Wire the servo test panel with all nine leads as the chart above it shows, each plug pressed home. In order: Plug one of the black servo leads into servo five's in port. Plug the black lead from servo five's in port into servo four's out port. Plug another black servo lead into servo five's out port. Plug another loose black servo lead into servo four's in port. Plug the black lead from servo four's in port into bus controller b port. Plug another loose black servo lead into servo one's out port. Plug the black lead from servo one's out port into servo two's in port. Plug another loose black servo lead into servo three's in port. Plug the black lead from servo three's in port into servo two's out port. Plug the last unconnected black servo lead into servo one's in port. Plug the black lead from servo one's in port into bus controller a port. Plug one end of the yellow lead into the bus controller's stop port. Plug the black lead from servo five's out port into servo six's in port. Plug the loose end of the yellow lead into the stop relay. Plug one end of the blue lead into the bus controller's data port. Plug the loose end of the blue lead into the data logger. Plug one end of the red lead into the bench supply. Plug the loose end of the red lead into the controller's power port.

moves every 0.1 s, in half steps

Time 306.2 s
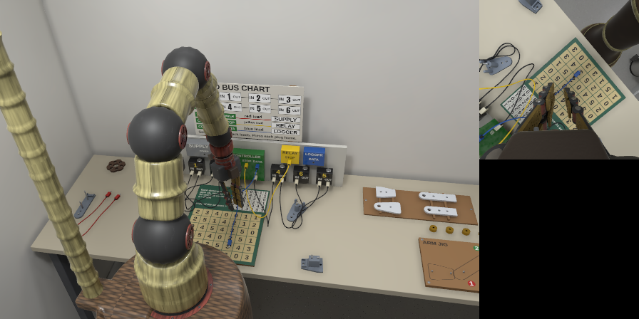C539 R482778534511599487421501439021e464622486

R491518474499538502500
R491520477502538501500
R491522477503540499500
R493524475500540500500
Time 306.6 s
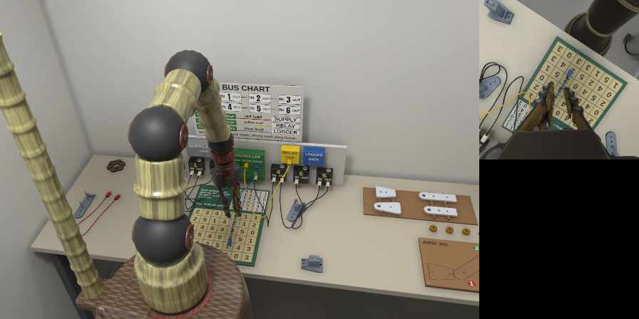C539 R480783529506599485407500464021e465625486

R491526477500538500500
R491528477500538500500
R493532475500540500500
R493532475502536501500
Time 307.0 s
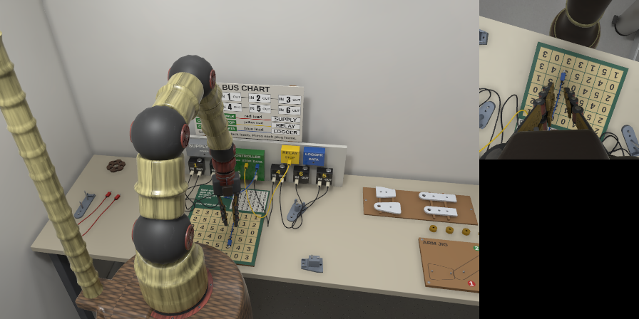C539 R478790525502599483400500492021e466629488

R491528477502522501500
R492522480500510500500
R494516484
R497510491
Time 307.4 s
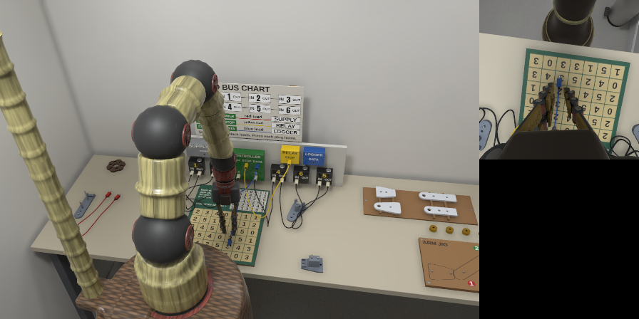C539 R476796521500599483400500502021e467632489

hold
hold
hold
R502516497
